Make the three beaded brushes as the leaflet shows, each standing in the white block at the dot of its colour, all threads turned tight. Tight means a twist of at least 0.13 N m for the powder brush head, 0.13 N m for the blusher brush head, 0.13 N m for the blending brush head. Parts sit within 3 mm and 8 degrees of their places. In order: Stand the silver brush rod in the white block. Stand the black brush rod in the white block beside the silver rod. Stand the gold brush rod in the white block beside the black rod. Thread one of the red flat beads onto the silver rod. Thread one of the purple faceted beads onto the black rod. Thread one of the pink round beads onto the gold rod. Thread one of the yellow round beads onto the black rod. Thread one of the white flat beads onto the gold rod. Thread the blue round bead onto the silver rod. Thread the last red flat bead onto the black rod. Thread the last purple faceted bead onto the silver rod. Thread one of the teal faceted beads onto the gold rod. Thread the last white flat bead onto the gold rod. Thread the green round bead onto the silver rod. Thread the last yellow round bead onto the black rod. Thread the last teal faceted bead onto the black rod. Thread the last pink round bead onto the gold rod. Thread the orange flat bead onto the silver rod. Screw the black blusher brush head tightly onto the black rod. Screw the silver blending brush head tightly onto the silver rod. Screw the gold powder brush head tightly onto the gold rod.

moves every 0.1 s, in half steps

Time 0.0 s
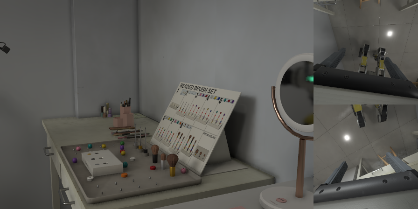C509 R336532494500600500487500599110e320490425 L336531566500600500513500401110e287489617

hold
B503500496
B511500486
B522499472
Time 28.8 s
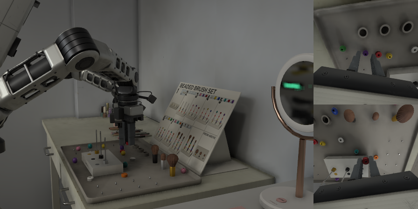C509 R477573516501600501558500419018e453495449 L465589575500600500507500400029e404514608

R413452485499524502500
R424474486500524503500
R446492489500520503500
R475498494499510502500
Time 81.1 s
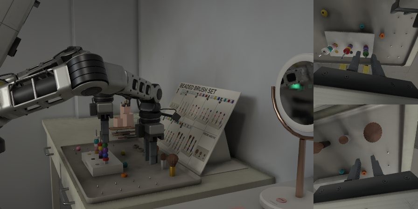C509 R495584504500600500540500409029e460511443 L458568513501600500523500403030e421504574

L511444554
L516478575
L516516585
L518542586
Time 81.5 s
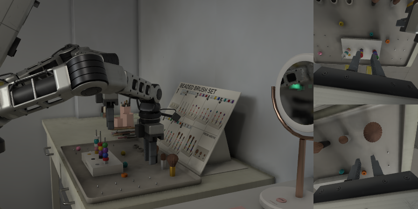C509 R495584504499600500540500409029e460511443 L461562528500600500523500403030e417503584

L518552582
L516560578e487528542
L514564574
L514566571
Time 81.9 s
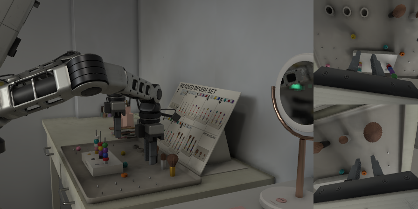C509 R495584504500600500540500409029e460511443 L465575544500600500523500403030e414510595

L514568566500498500500
L511562554
L508552540
L505530521
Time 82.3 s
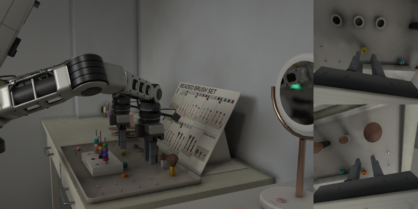C509 R495584504500600500540500409029e460511443 L467588556500600500524500403030e412518600

L503510507
hold
hold
L500512500
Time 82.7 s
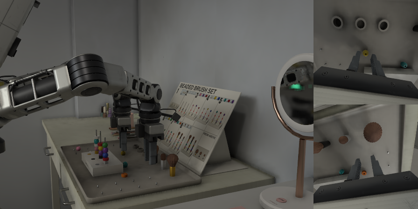C509 R495584504500600500540500409029e460511443 L468589557500600500524500403030e412518601

L499524502
L499528502502502501500
L500520500
L501510498500500500500
